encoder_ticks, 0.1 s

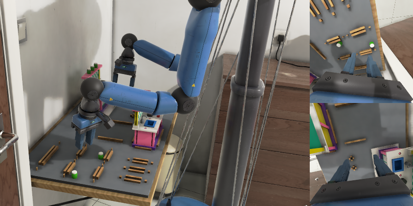R joints -4 -2 113 10 -106 98, 425 -150 923, 7 18 -98, 100 -1 6, 70. L joints 25 -1 107 10 -99 -53, 432 335 898, 18 -11 -98, 50 86 -1, 34. Torso joints 763. Base. Camera 36 1354 1536, 14 -91 -40, -98 -18 7
1997,2020,3338,2165,841,3164,70,2330,2033,3270,2165,917,1450,34,763,0,0,2048

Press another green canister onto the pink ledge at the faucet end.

1997,2020,3338,2165,841,3163,70,2361,2074,3148,2163,995,1405,34,763,0,0,2048
